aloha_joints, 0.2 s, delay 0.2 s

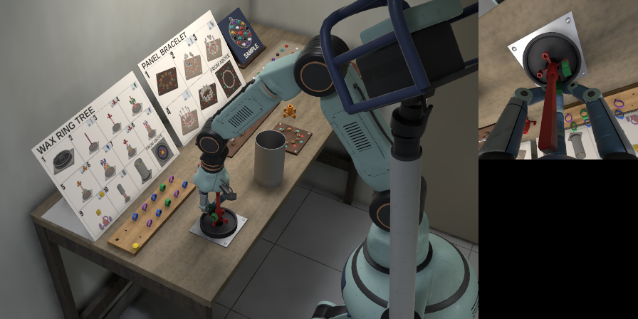R joints -3 19 113 -2 33 -25, 441 24 62, 9 -1 -100, 86 50 7, 6, tips 0 -10 147, 9 6 147, -10 6 147. Torso joints 228. Base. Camera -63 1022 1186, 29 -70 -65, -92 -39 1
[-0.059, 0.329, 1.980, -0.039, 0.577, -0.436, 0.04, 0.000, -0.010, 0.147, 0.009, 0.006, 0.147, -0.010, 0.006, 0.147, 0.228, 0.000, 0.000, 0.000]

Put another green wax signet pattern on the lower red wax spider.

[-0.045, 0.359, 1.921, -0.009, 0.653, -0.507, 0.11, 0.000, -0.016, 0.147, 0.014, 0.008, 0.147, -0.014, 0.008, 0.147, 0.228, 0.000, 0.000, 0.000]
